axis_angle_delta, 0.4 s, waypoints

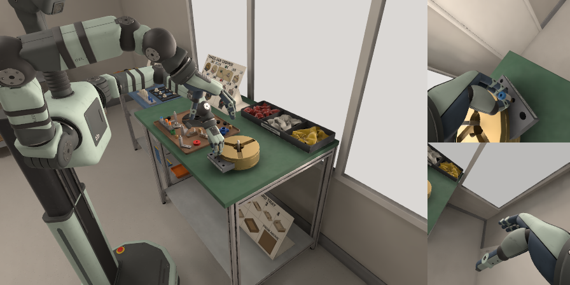R 525 -250 458, 0 0 -100, 100 0 0, 81, tips 13 -10 103, 18 89 104, 3 89 105, -11 90 102. L 536 120 79, 1 -1 -100, -48 88 -2, 8, tips 11 -25 104, 21 -46 106, 5 -44 105, -9 -36 47. Base. Camera 515 -851 762, 1 84 -54, 100 -6 -7

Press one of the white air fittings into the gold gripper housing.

right position: 0.0 0.0 0.0; rotation: -1.00 0.00 0.07 0.1
left position: 0.0 0.1 0.3; rotation: -0.75 -0.64 -0.17 0.1; gripper: 0.0; thumb: 0.4 -1.1 -0.3; index: -0.3 0.9 -0.4; middle: 0.0 0.2 -0.1; ring: 0.0 0.0 0.0
base: 0.0 0.0 0.0
